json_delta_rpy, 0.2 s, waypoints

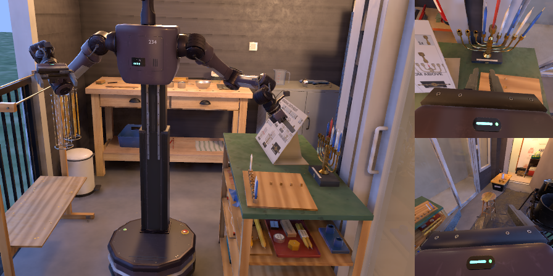R 493 -266 456, 77 54 -34, 58 -81 3, 110. L 244 690 236, -1 69 -72, 100 2 0, 24. Base. Camera 1841 308 725, -95 0 -33, -2 100 4

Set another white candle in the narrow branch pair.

{"right": {"position": {"x": -0.2, "y": 0.2, "z": 0.1}, "rotation": {"roll": 0.1, "pitch": -0.1, "yaw": 0.0}}, "left": {"position": {"x": 8.9, "y": -140.1, "z": -58.4}, "rotation": {"roll": -0.6, "pitch": 0.4, "yaw": 1.6}}, "base": {"forward": 0.8, "left": 0.3, "turn_left": 0.0}}
